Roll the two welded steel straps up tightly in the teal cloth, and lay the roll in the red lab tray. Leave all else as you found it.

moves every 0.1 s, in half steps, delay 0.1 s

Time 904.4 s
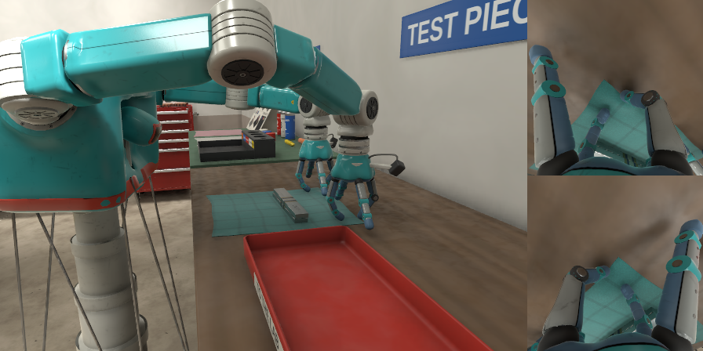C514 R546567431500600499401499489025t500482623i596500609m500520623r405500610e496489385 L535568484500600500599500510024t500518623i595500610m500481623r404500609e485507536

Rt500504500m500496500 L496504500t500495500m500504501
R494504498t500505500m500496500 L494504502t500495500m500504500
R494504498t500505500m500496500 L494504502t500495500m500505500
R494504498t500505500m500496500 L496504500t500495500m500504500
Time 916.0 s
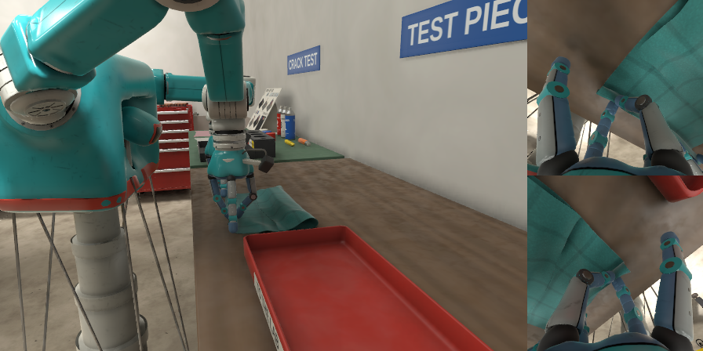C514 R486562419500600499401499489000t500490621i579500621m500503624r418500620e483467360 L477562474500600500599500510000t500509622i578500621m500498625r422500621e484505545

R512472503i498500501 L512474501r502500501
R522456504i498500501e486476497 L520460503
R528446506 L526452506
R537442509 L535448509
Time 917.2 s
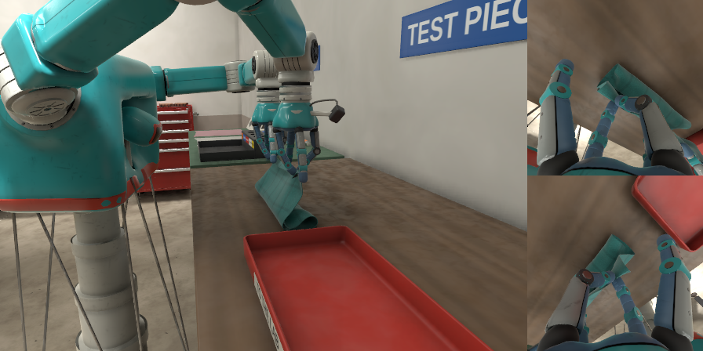C514 R519542426499600500401499489000t500490621i575500622m500503624r418500619e484464366 L508544480499600500599501510000t500509622i575500622m500498625r424500622e483495548

R567542513 L561538513
R555552510 L551546512
R543556509 L539552509
R532554506 L528552506
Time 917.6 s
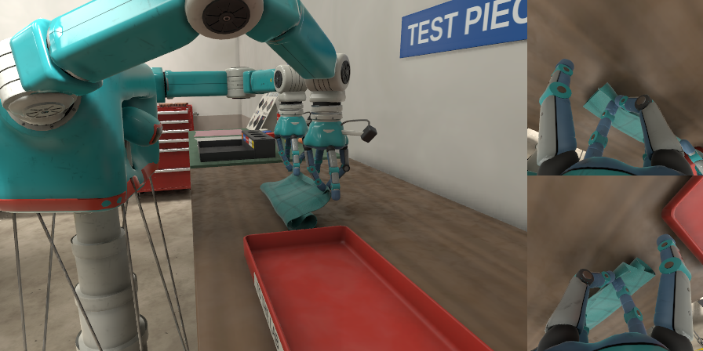C514 R533552429499600500401499489000t500491621i575500622m500503624r418500619e490473375 L520554483499600500599501510000t500509622i575500622m500498625r424500622e484499545

R520550503 L516546503
R512542503 L510536501
R506530502 L506528500
R502518500t500520485i502500499m500466465r496500498 L502518500t500477482i502500499m500537463r498500499
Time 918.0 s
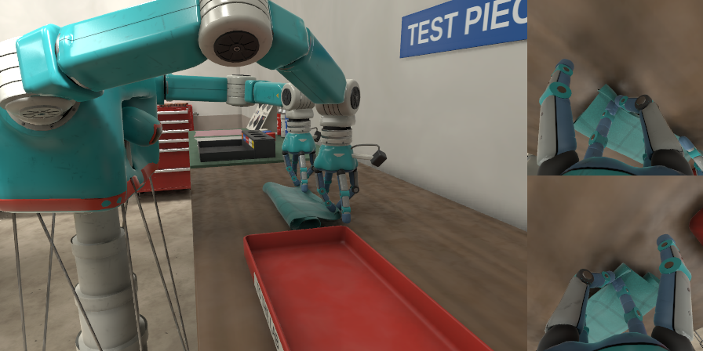C514 R537563430499600500401499489000t500491621i575500622m500503624r417500619e494481379 L524564484499600500599501510000t500509622i575500622m500498625r424500622e484505543

Rt500503496i510500495m500487486r493500495 L498506500t500496494i510500494m500516484r490500495
Rt500481502i517500490m500517498r490500492 Lt500519501i514500492m500487497r488500493
Rt500473503i514500491m500532499r492500494 Lt500527502i518500488m500468499r484500489
Rt500469504i510500493m500539501r493500494 Lt500530503m500460499r487500491
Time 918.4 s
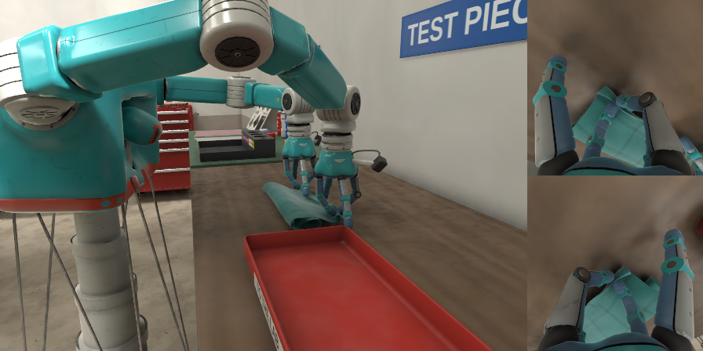C514 R538565430500600500401500489008t500484621i587500616m500505620r411500614e494483380 L524566484500600500599500510006t500516621i584500617m500496621r416500618e484506543

Rt500484501i507500494m500527501r494500495 Lt500516501i509500493m500470501r490500492
Rt500495500i506500495m500512500 Lt500505500m500486500
Rt500501500 Lm500497500
Rt500502500i503500497m500500501
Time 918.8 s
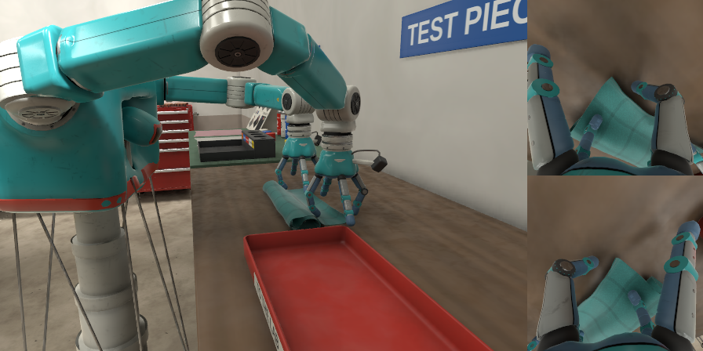C514 R538565430500600500401500489062t500462623i594500610m500537622r404500609e494483380 L524566484500600500599500510062t500538623i596500609m500463623r404500609e484506543

Ri502500498 Lt500499500
R500496500 L500492502
R502490500i502500498 L504482502
R504484502 L510468503
R506478502 L512456507
